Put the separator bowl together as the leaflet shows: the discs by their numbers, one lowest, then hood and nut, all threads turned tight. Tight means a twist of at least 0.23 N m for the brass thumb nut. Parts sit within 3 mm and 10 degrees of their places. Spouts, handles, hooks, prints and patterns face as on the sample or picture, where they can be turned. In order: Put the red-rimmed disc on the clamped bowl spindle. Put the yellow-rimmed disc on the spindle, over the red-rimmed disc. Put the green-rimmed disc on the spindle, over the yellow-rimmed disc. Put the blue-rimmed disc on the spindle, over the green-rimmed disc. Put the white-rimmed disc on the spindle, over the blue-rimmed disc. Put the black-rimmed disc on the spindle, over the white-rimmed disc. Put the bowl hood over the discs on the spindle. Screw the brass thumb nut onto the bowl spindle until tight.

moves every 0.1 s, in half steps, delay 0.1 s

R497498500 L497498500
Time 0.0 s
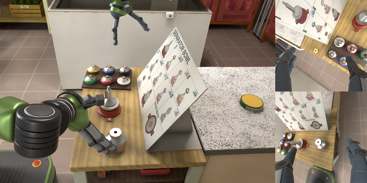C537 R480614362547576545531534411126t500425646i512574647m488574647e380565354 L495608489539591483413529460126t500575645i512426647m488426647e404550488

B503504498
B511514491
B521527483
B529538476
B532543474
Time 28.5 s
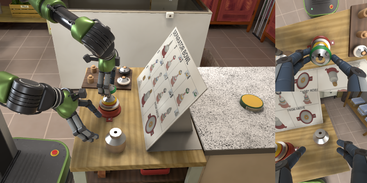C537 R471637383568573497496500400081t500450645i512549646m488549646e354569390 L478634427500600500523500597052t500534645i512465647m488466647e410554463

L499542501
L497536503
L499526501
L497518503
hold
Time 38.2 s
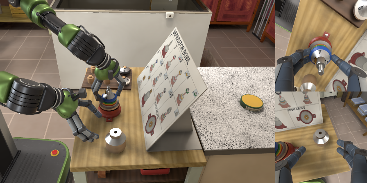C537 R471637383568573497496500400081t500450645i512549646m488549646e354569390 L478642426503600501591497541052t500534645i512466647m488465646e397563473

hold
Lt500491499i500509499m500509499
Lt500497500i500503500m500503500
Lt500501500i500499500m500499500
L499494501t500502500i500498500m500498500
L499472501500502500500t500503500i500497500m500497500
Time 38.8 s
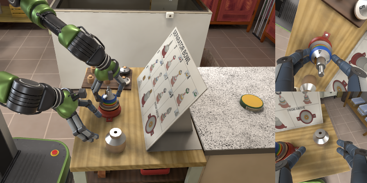C537 R471637383568573497496500400081t500450645i512549646m488549646e354569390 L478643426503600501591497541054t500536645i512465647m488464647e397563473

L500444503500506500500t500504500i500496500m500496500
L501414513500512500500
L504402528500518500500i500497500m500498500
L513422564500522503500t500502500
L523456596500524503500
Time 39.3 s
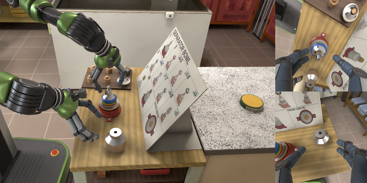C537 R471637383568573497496500400081t500450645i512549646m488549646e354569390 L479629429503600501594497535062t500540645i512461647m488460647e394564476

L529498620500526503500
L532524623500528503500
L529546620500528503500
L528556613500526500500
L524562603500524500500
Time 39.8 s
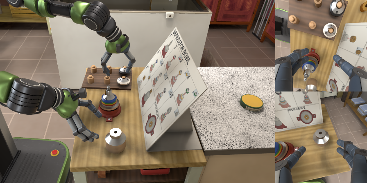C537 R471637383568573497496500400081t500450645i512549646m488549646e354569390 L485631453500600500599500515064t500541645i512460647m488460647e390567486

L520562590500520500500
L513558567500516500500
L508548544500512500500
L503532521
hold
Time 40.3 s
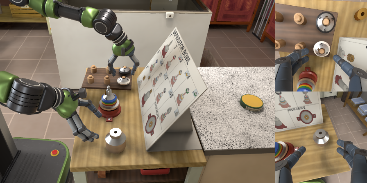C537 R471637383568573497496500400081t500450645i512549646m488549646e354569390 L489643468500600500600500502064t500541645i512460647m488460647e390568491

hold
hold
hold
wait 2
L499520501
L497540500
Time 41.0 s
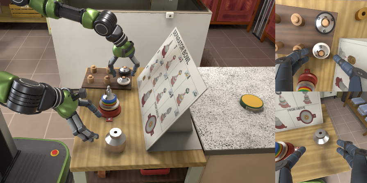C537 R471637383568573497496500400081t500450645i512549646m488549646e354569390 L489644469500600500600500502064t500541645i512460647m488460647e390568491

L497548500
L497540500
L500522500
L499510501
hold
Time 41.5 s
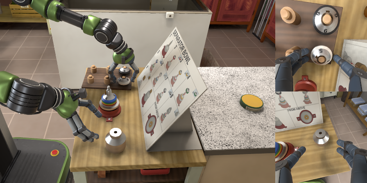C537 R471637383568573497496500400081t500450645i512549646m488549646e354569390 L489652469500600500600500502064t500541645i512460647m488460647e393567490

hold
Lt500496501i500504500m500504500
Lt500495501i500505500m500505500
Lt500495500m500505500
Lt500495500i500505500m500505500
Lt500500499i500505500m500505500
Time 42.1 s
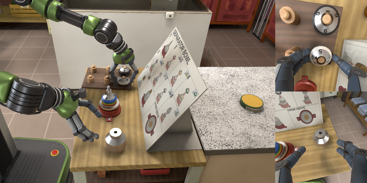C537 R471637383568573497496500400081t500450645i512549646m488549646e354569390 L489652469500600500600500502056t500537646i512464647m488464647e393567490

Li500505500m500501500
L497498500500498500500t500495499i500503499m500503499
L499494501t500488498i500505499m500506499
L499484501t500483497i500508498m500509498
L499470499t500485497i500509498m500510498
L495444488500494500500i500511498m500511498
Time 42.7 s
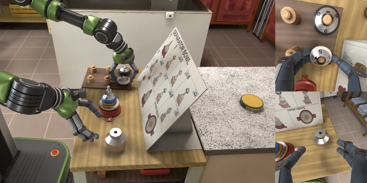C537 R471637383568573497496500400081t500450645i512549646m488549646e354569390 L489652469500600500600500503052t500535645i512466647m488466646e393567490

L491420473500488500500t500487498m500512498
L485410446500480500500
L478416423500474500500
L473426405500470500500
L472432398500468500500
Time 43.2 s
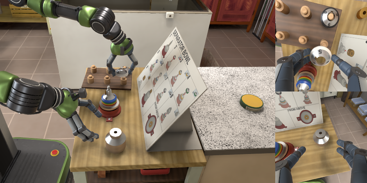C537 R471637383568573497496500400081t500450645i512549646m488549646e354569390 L487637461500600500599500512052t500535645i512466647m488465646e390568489

L471442391500468500500
L471454388500468500500
L471472391500470500500
L472488398500474500500
L475498417499480501500
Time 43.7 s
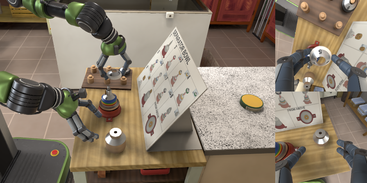C537 R471637383568573497496500400081t500450645i512549646m488549646e354569390 L481626439500600500594499535052t500535645i512466647m488465646e393566481

L481500438499486501500
L489500464
hold
hold
hold
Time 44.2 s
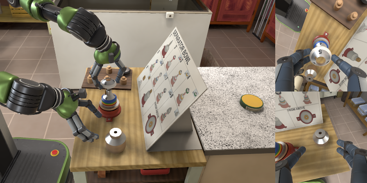C537 R471637383568573497496500400081t500450645i512549646m488549646e354569390 L478626426500600500590500544052t500535645i512466647m488465646e396563474

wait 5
L497498503
hold
hold
hold
L498522504500498500500
L500544506500496500500
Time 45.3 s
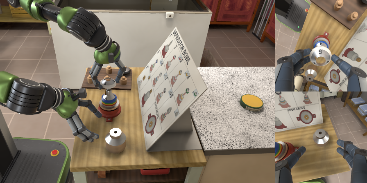C537 R471637383568573497496500400081t500450645i512549646m488549646e354569390 L477626426500600500590500544052t500535645i512466647m488465646e396563474

L500560506
L500558503
L499552501
L499544501
L499534501
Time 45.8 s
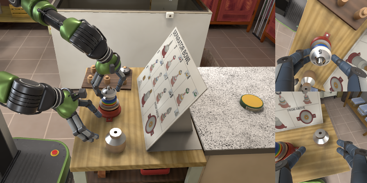C537 R471637383568573497496500400081t500450645i512549646m488549646e354569390 L478638426499600500589501546052t500534645i512466647m488465646e398563473

L499524501
hold
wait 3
Lt500494499i500506499m500506499
L497500503500498500500t500499500i500500501m500500501
Lt500502500i500498500m500498500
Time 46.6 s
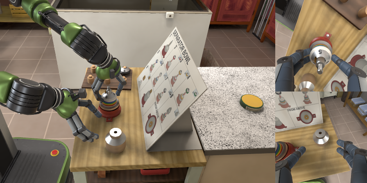C537 R471637383568573497496500400081t500450645i512549646m488549646e354569390 L478642426500600500589500546052t500535645i512466647m488465646e399562472

L499494501500500500500t500503500i500497500m500497500
L499470501500502500500t500504500i500497500m500497500
L498442504500506500500t500504500i500496500m500496500
L502414523499510499500m500498500
L505406547499514499500
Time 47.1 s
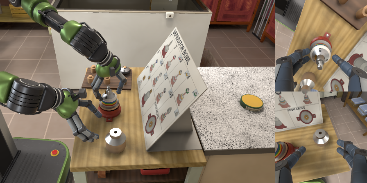C537 R471637383568573497496500400081t500450645i512549646m488549646e354569390 L478638427500600500589500545060t500539645i512462647m488461647e398563473

L512432587500518500500
L518468617500520500500
L521504635501520499500
L524522638501522499500
L523534637501522499500
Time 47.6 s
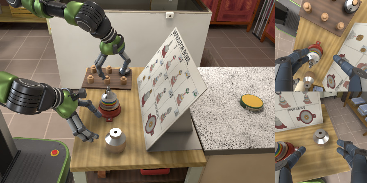C537 R471637383568573497496500400081t500450645i512549646m488549646e354569390 L481626444500600499594500534063t500540645i512460647m488460647e391567484

L521540635500522500500
L520544634500520500500
L521544633501520499500
L520544625501518499500
L518544611501516499500
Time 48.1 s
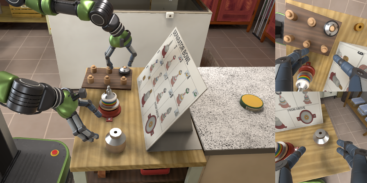C537 R471637383568573497496500400081t500450645i512549646m488549646e354569390 L486635473499600499598501519063t500540645i512460647m488460647e386568492

L512544584501514499500
L508540556501510499500
L502528528
hold
hold
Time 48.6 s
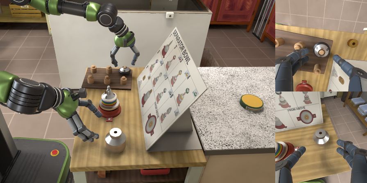C537 R471637383568573497496500400081t500450645i512549646m488549646e354569390 L489644490500600500600500509063t500540645i512460647m488460647e387568495

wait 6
L499498499
hold
hold
hold
L499520499
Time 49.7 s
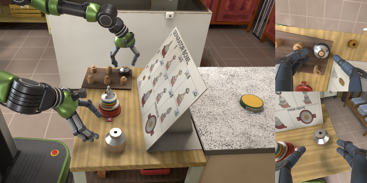C537 R471637383568573497496500400081t500450645i512549646m488549646e354569390 L489644490500600500600500509063t500540645i512460647m488460647e387568495

L500540497
L500550497
L499542499
L499524499
L497510500
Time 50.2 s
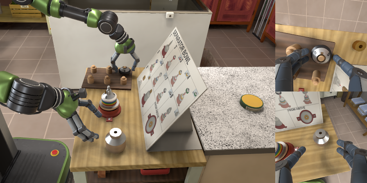C537 R471637383568573497496500400081t500450645i512549646m488549646e354569390 L489652489500600500600500509063t500540645i512460647m488460647e390568495

hold
hold
Lt500496501i500504500m500504500
Lt500495501i500505500m500505500
Lm500505500
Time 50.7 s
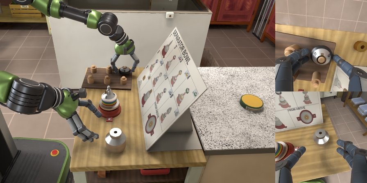C537 R471637383568573497496500400081t500450645i512549646m488549646e354569390 L489653489500600500600500509060t500539645i512462647m488462647e390568495

Lt500499500i500505500m500505500
Lt500501500i500501500m500505500
Lm500505500
Lm500501500
L500494500t500494499i500504499m500503499
L500482500t500488497i500508498m500506498
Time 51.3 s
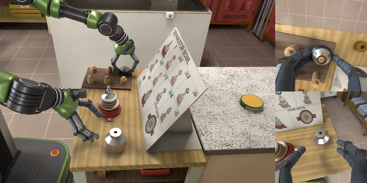C537 R471637383568573497496500400081t500450645i512549646m488549646e354569390 L489653489500600500600500509055t500538646i512465647m488467647e390568495

L499466499500498500500t500485497i500511498m500510498
L496444490500486500500m500510498
L492432477500474500500t500487498i500512498m500511498
L490434457499462499500
L487450441500456500500
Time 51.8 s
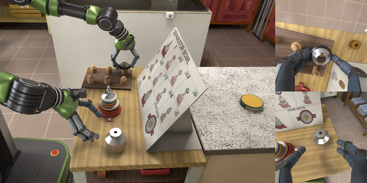C537 R471637383568573497496500400081t500450645i512549646m488549646e354569390 L489645488500600500599500515052t500535645i512466647m488468646e388568495

L487462433500452500500
L487470430500450500500
L487472433500450500500
L487474433500450500500
L487474436500450500500
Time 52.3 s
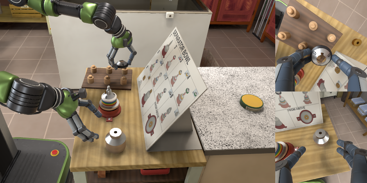C537 R471637383568573497496500400081t500450645i512549646m488549646e354569390 L486636475500600500588500548051t500535645i512466647m488468646e389568491

L487474436500450500500
L487476436499450501500
L487476436499450501500
L487476436500450500500
L486476437500452500500
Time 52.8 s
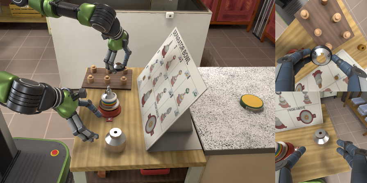C537 R471637383568573497496500400081t500450645i512549646m488549646e354569390 L484631461500600500564500577051t500535645i512466647m488468646e395566485

L487476436500452500500
L487476436499452501500
L486480434499450501500
L484484433500450500500
L485490430500450500500
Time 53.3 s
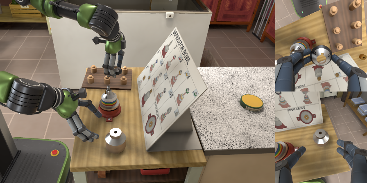C537 R471637383568573497496500400081t500450645i512549646m488549646e354569390 L481627447501600500533500594051t500535645i512466647m488468646e403562476

L486494429500452500500
L486498429499454501500
L487500433499458501500
L488500443499466501500
L490498457500474500500
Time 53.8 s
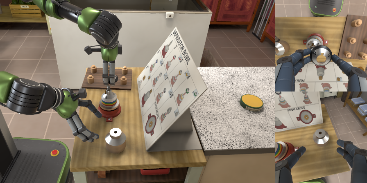C537 R471637383568573497496500400081t500450645i512549646m488549646e354569390 L479626432500600500498500600051t500535645i512466647m488468646e411555466

L492498477
L496498490
hold
hold
hold
